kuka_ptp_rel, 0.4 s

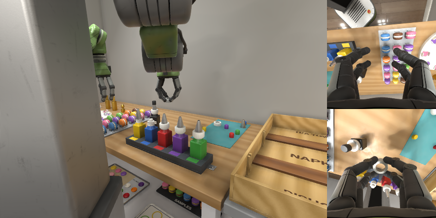R joints -1 -35 87 60 123 144 -134, 439 -194 1030, 1 0 -100, -22 -98 0, 10, tips 20 -15 145, 18 12 145, -18 10 145, -18 -15 145. L joints -15 -29 83 61 115 154 -2, 435 101 1045, 0 0 -100, 66 75 0, 52, tips 19 34 146, 18 -34 146, -18 -34 146, -18 34 146. Torso joints 830. Base. Camera -285 -227 1170, 96 8 -25, 7 -100 -4

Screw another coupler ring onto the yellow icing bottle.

R: PTP_REL {A1 -16.89, A2 -9.02, A3 2.66, A4 9.36, A5 -5.65, A6 7.04, A7 -19.79}
R: GRIP(0.0)
L: PTP_REL {A1 -0.01, A2 0.05, A3 -0.18, A4 0.12, A5 0.02, A6 -0.03, A7 0.03}
L: GRIP(53.4)
